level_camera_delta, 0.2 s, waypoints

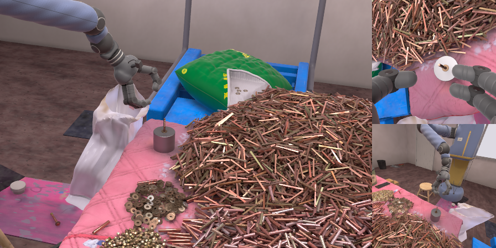R -90 812 1657, 63 77 6, -46 44 -77, 48, tips 0 -36 159, 15 35 160, -15 34 160. Camera 1023, 2 48 87, 100 -4 0

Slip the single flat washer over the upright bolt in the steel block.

R476492497502500484499t500500500i500500500m500500500
